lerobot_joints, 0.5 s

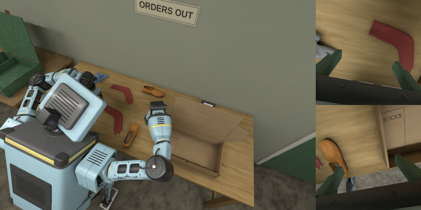R joints 16 118 28 108 119 -90 29, 435 -410 211, 0 0 -100, 0 -100 0, 110. L joints 138 26 -87 99 105 -97 74, 491 89 170, 0 0 -100, 0 -100 0, 110. Torso joints 315. Base. Camera -25 -554 1071, 58 18 -79, 37 -93 6
{"right_j1.pos": 16.4, "right_j2.pos": 118.4, "right_j3.pos": 28.5, "right_j4.pos": 108.0, "right_j5.pos": 118.6, "right_j6.pos": -90.0, "right_j7.pos": 29.2, "right_grip.pos": 100, "left_j1.pos": 138.1, "left_j2.pos": 26.3, "left_j3.pos": -86.8, "left_j4.pos": 99.0, "left_j5.pos": 105.0, "left_j6.pos": -97.5, "left_j7.pos": 74.2, "left_grip.pos": 100, "t1.pos": 315.1, "forward.pos": 0.0, "left.pos": 0.0, "turn_left.pos": 0.0}

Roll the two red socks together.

{"right_j1.pos": 16.4, "right_j2.pos": 118.4, "right_j3.pos": 28.4, "right_j4.pos": 108.0, "right_j5.pos": 118.6, "right_j6.pos": -90.0, "right_j7.pos": 29.1, "right_grip.pos": 100, "left_j1.pos": 138.1, "left_j2.pos": 26.2, "left_j3.pos": -86.8, "left_j4.pos": 98.9, "left_j5.pos": 105.0, "left_j6.pos": -97.5, "left_j7.pos": 74.2, "left_grip.pos": 100, "t1.pos": 315.1, "forward.pos": -1.5, "left.pos": 10.4, "turn_left.pos": 0.1}
